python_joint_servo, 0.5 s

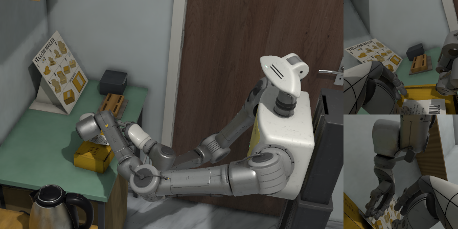R joints 23 11 -45 98 -72 -81 63, 641 -138 125, 70 -55 -45, 51 -7 86, 16, tips 16 34 134, 26 67 136, 7 67 135, -11 44 71. L joints 67 12 -48 62 80 -48 -15, 746 -165 86, -4 -36 -93, -45 84 -31, 21, tips 16 -32 133, 25 -70 135, 7 -70 135, -11 -44 71. Torso joints 617. Base. Camera 273 1370 1347, 9 -81 -58, -98 -16 8
right.servo_j([0.401, 0.200, -0.781, 1.708, -1.261, -1.421, 1.106])
right.gripper.move(0.016)
right.move_thumb(0.016, 0.034, 0.134)
right.move_index(0.026, 0.067, 0.136)
right.move_middle(0.007, 0.067, 0.135)
right.move_ring(-0.011, 0.044, 0.071)
left.servo_j([1.168, 0.209, -0.835, 1.090, 1.404, -0.833, -0.255])
left.gripper.move(0.021)
left.move_thumb(0.016, -0.032, 0.133)
left.move_index(0.025, -0.070, 0.135)
left.move_middle(0.007, -0.070, 0.135)
left.move_ring(-0.011, -0.044, 0.071)
torso.move(0.617)
base.move(0.000, 0.000, 0.000)

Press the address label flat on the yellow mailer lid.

right.servo_j([0.305, 0.289, -0.632, 2.110, -0.795, -1.378, 0.780])
right.move_thumb(0.016, 0.035, 0.135)
right.move_middle(0.007, 0.066, 0.135)
left.servo_j([1.117, 0.260, -0.857, 1.258, 1.321, -0.831, -0.124])
left.gripper.move(0.037)
left.move_thumb(0.013, -0.018, 0.136)
left.move_index(0.026, -0.070, 0.136)
left.move_middle(0.007, -0.070, 0.136)
left.move_ring(-0.011, -0.044, 0.072)
